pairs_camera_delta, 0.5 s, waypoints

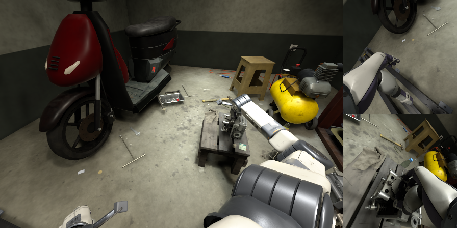R 373 31 884, 8 77 63, 36 -61 70, 6, tips 17 31 106, 19 59 108, 7 44 65, -10 41 58, -22 42 52. L -238 351 435, 0 81 59, 69 43 -58, 96, tips 15 12 123, 21 -106 124, 4 -106 125, -13 -107 122, -28 -104 102. Base. Camera 887, 0 -81 -59

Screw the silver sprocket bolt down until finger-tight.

R: position x=+0 y=+0 z=+0 rotation rx=+0.1 ry=+0.1 rz=+0.2 grip=-6 thumb thumb_x=+0 thumb_y=+3 thumb_z=+0 index index_x=+0 index_y=-6 index_z=+0 middle middle_x=-1 middle_y=+0 middle_z=+9 ring ring_x=+0 ring_y=-1 ring_z=+8 little little_x=+1 little_y=-3 little_z=+8 | L: position x=+0 y=+0 z=+0 | base forward=+0 left=+0 turn_left=+0.0
